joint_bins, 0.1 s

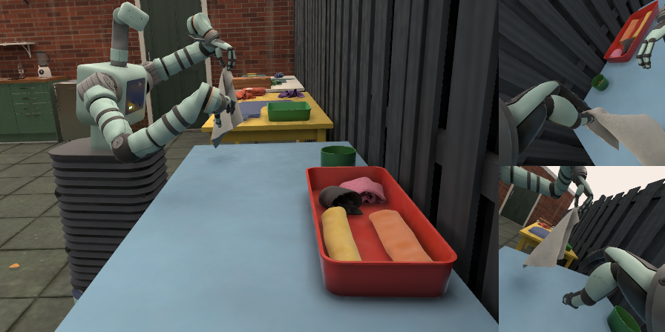R joints 44 47 6 88 143 -104 -3, 523 -243 202, -6 59 -81, 38 76 53, 55, tips 13 5 104, 18 73 106, 3 73 106. L joints 115 46 -60 104 107 -107 102, 503 -12 352, 13 -3 -99, -95 29 -14, 0, tips 14 -30 105, 18 -43 106, 4 -41 105. Torso joints 190. Base. Camera 771 -1546 425, -12 95 -29, 99 12 -4

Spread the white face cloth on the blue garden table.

128 129 128 129 128 128 128 175 128 128 128 128 128 128 128 128 128 135 125 120 126 132 121 146 0 128 128 128 128 128 128 128 128 128 128 128 128 128
